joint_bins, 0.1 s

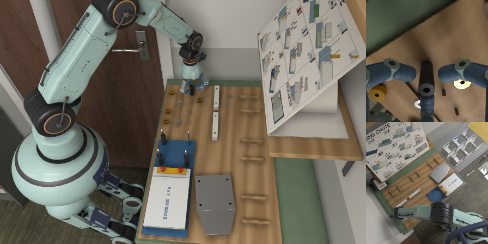R joints -43 36 97 -8 41 109, 366 361 38, 0 0 -100, 50 -87 0, 30, tips 0 -23 132, 20 12 132, -20 12 133. Torso joints 271. Base. Camera 482 -574 932, -12 64 -76, 99 11 -6

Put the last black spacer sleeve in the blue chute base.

128 128 128 128 128 128 36 128 128 128 128 128 128 128 128 128 128 128 128 128
